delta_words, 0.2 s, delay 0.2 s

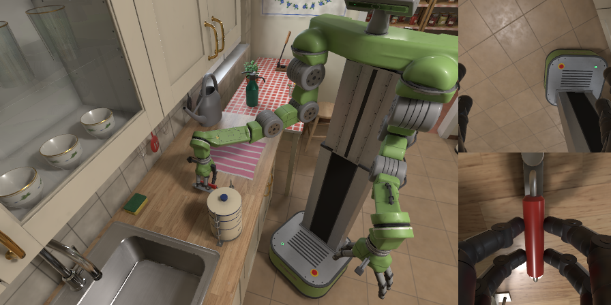R -144 876 783, 0 100 0, 43 0 90, 15, tips 18 -16 147, 18 15 147, -18 15 147, -18 -16 147. L 363 804 338, 0 100 0, -64 0 77, 126, tips 18 74 147, 18 -74 147, -18 -74 147, -18 74 147. Base. Camera 940, -3 66 75, 100 5 0

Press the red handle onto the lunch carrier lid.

R up 5 close 15t500537475i500450460m500451461r500551459 L right 0 B500500500
